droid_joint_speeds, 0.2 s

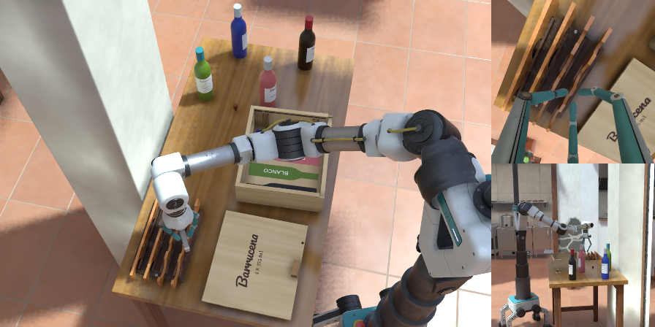R joints 50 32 -35 62 -134 97 34, 639 -281 74, 0 0 -100, -92 39 0, 25, tips 0 -19 199, 16 9 199, -16 9 200. Torso joints 476. Base. Camera 541 427 1611, -7 -52 -85, -98 18 -3

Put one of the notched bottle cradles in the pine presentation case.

[-0.05, -0.03, -0.02, -0.12, -0.02, -0.13, -0.02, 0.86, 0.000, 0.000, 0.000, 0.000, 0.000, 0.000, 0.000, 0.000, 0.000, 0.000, 0.000, 0.000, 0.00]
